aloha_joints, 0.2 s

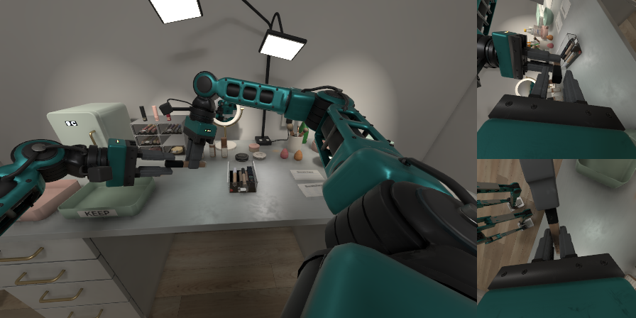R joints 110 64 -98 97 114 -85 136, 462 -279 175, 7 33 -94, 97 -22 0, 17. L joints 71 -4 -56 62 -71 62 -145, 476 -217 193, -22 -91 -34, 8 33 -94, 30. Torso joints 62. Camera 100 -68 403, 58 -66 -48, -75 -66 0
[1.236, -0.064, -0.981, 1.074, -1.240, 1.090, -2.525, 0.32, 1.928, 1.116, -1.713, 1.689, 1.991, -1.479, 2.381, 0.18, 0.062]

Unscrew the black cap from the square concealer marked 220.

[1.235, -0.063, -0.982, 1.074, -1.240, 1.090, -2.526, 0.32, 1.953, 1.112, -1.746, 1.688, 2.001, -1.466, 2.379, 0.11, 0.063]
